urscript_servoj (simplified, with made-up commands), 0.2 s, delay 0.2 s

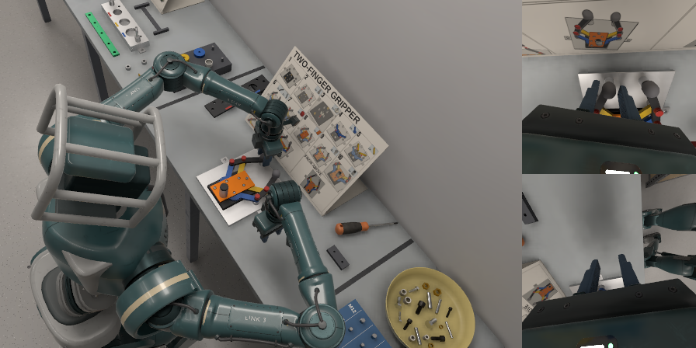R joints 106 46 -97 119 -78 89 -18, 382 -160 906, 0 0 -100, -100 0 0, 34. L joints 97 20 -100 76 -82 84 -139, 531 80 849, 0 0 -100, -26 -97 0, 34. Torso joints 278. Base. Camera -41 -488 1995, 39 38 -84, 82 -55 13
right: servoj([1.8505, 0.8086, -1.6850, 2.0765, -1.3569, 1.5551, -0.3179])
right: rq_move(176)
left: servoj([1.6870, 0.3441, -1.7414, 1.3332, -1.4310, 1.4742, -2.4313])
left: rq_move(176)
set_torso([0.278])
set_base([0.000, 0.000, 0.0000])

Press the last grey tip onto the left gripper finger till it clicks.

right: servoj([1.8502, 0.8088, -1.6853, 2.0774, -1.3577, 1.5545, -0.3174])
left: servoj([1.6976, 0.3456, -1.7347, 1.3351, -1.4247, 1.4855, -2.4305])
set_base([0.000, 0.000, 0.0002])
